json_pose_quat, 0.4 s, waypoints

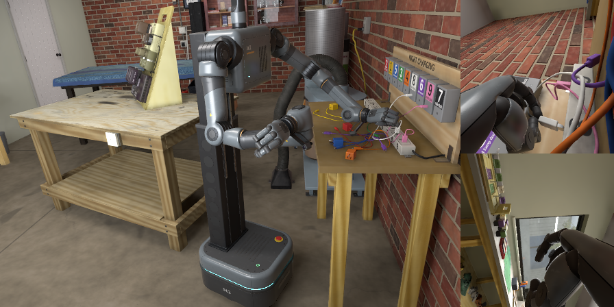R 385 -488 1055, -59 -65 -49, 45 -76 47, 16, tips 17 24 107, 26 69 109, 6 44 75, -13 40 67. L 664 254 943, 91 20 -35, -39 68 -62, 0, tips 13 -40 107, 24 -50 110, 6 -45 64, -14 -43 57. Base. Camera 843 -1241 1438, -54 75 -39, 83 56 -8
{"right": {"position": [0.385, -0.488, 1.055], "rotation": [0.326, 0.855, 0.114, -0.388], "gripper": 0.016, "thumb": [0.017, 0.024, 0.107], "index": [0.026, 0.069, 0.109], "middle": [0.006, 0.044, 0.075], "ring": [-0.013, 0.040, 0.067]}, "left": {"position": [0.664, 0.254, 0.943], "rotation": [0.553, -0.373, 0.731, -0.142], "gripper": 0.000, "thumb": [0.013, -0.040, 0.107], "index": [0.024, -0.050, 0.110], "middle": [0.006, -0.045, 0.064], "ring": [-0.014, -0.043, 0.057]}, "base": [0.000, 0.000, 0.000]}

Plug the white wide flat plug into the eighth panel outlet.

{"right": {"position": [0.385, -0.487, 1.055], "rotation": [0.325, 0.853, 0.121, -0.389], "gripper": 0.017}, "left": {"position": [0.665, 0.254, 0.964], "rotation": [0.571, -0.346, 0.729, -0.151], "thumb": [0.019, -0.052, 0.100], "index": [0.023, -0.035, 0.098], "ring": [-0.014, -0.042, 0.057]}}
